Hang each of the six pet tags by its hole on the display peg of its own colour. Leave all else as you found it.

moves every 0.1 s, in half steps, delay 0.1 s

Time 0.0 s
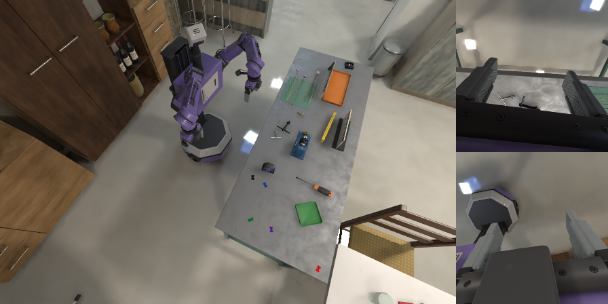C563 R458727379500600500448500415094e457695460 L534734465500600500552500585094e528705544

hold
R500496500 L500498500
R500490500e500490500 L500490500e500490500
R500478500e500478500 L500478500e500478500
R500466500e501464502 L500464500e501464502
R498454501e501454502 L500454500e500454500
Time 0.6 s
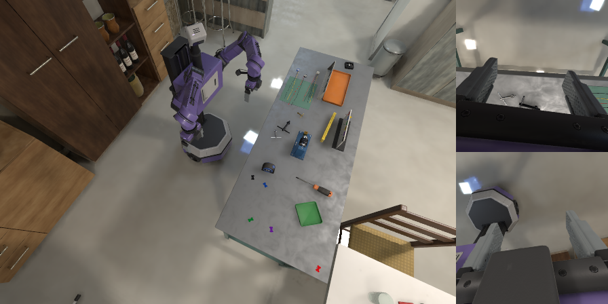C563 R458724379500600500448500414094e457692460 L534732464500600500552500585094e527702544

R500442500e497446499 L500442500e497446499
R500432500e493442497 L500432500e493442497
R500434500e494442499 L500434500e494442499
R500440500e497444499 L498440501e497442499
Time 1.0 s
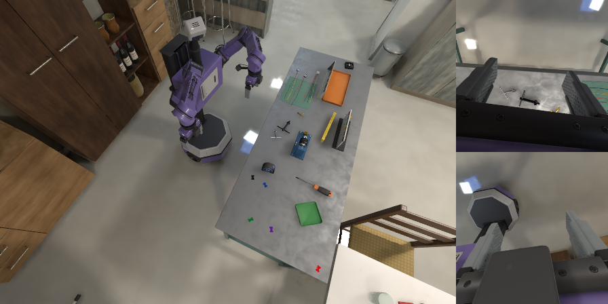C563 R458716379500600500448500414094e457685460 L534724464500600500552500585094e527695544

R500444500e500444500 L498444501e500444500
R500444500e500444500 L500444500e500444500
R500442500e500444500 L500442500e500444500
R498442501e500444500 L500442500e500444500
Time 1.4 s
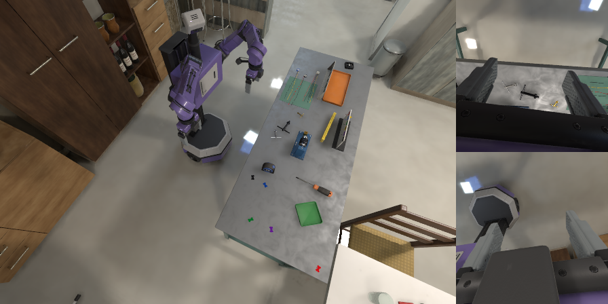C563 R458706379500600500448500415094e456674459 L534713465500600500552500585094e527684544

R498444501e501444502 L500444500e501444502
R500444500e500444500 L500444500e500444500
R501446502e501444502 L500446500e501444502
R501444502e500444500 L501446502e501444502
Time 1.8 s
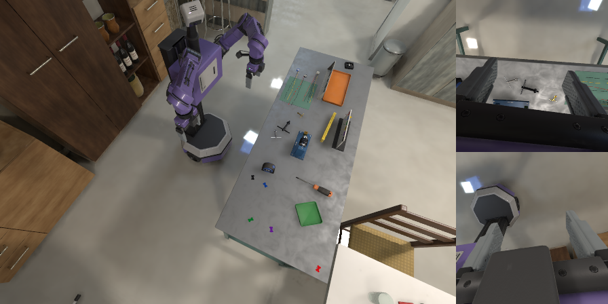C563 R458697379500600500448500415094e456667459 L534705465500600500552500585094e527677544

R500444500e500444500 L500444500e500444500
R500442500e500444500 L500444500e500444500
R500444500e500444500 L500444500e500444500
R500444500e500444500 L500444500e500444500
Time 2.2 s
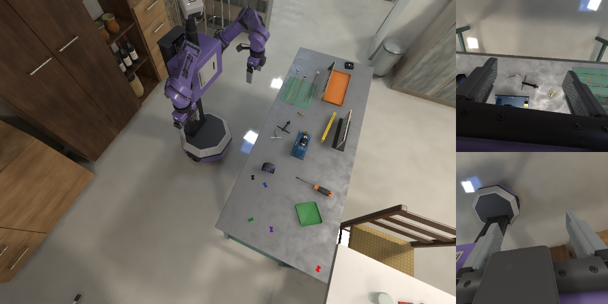C563 R458687379500600500448500415094e456656459 L534695465500600500552500585094e527666544

R500444500e500444500 L500444500e500444500
R500444500e500444500 L500444500e501444502
R500444500e500444500 L498444501e501444502
R500444500e500444500 L498444501e501444502
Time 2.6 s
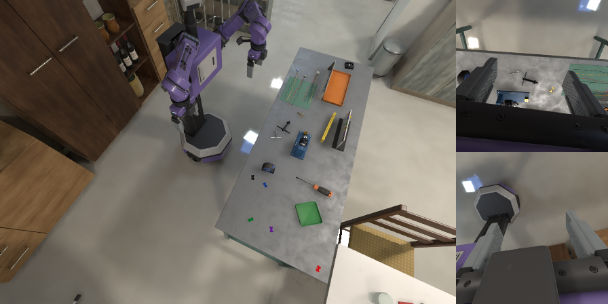C563 R458679379500600500448500415094e456649459 L534687464500600500552500585094e527659544

R500448500e503446501 L500448500e504446502
R500458500e508448505 L501458502e508448505
R500470500e507460503 L501470502e507460503
L501482502
